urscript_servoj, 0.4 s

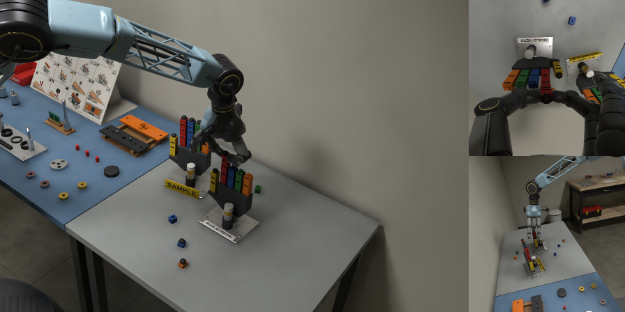R joints 44 42 48 92 -28 53 -111, 792 -112 210, 14 13 -98, -51 86 4, 13, tips 0 -20 155, 30 94 176, 0 16 158, -30 97 176. Torso joints 453. Base. Camera 399 -1164 1022, 30 76 -58, 94 -32 7
servoj([0.7709, 0.7290, 0.8440, 1.6076, -0.4822, 0.9164, -1.9325])
rq_move(233)
set_thumb([0.000, -0.020, 0.155])
set_index([0.030, 0.094, 0.176])
set_middle([0.000, 0.016, 0.158])
set_ring([-0.030, 0.097, 0.176])
set_torso([0.453])
set_base([0.000, 0.000, 0.0000])

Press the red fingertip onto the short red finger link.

servoj([0.7638, 0.7434, 0.8334, 1.6115, -0.4896, 0.9042, -1.9280])
rq_move(254)
set_thumb([0.000, -0.007, 0.150])
set_middle([0.000, -0.007, 0.145])
set_torso([0.452])
set_base([0.000, 0.000, 0.0002])
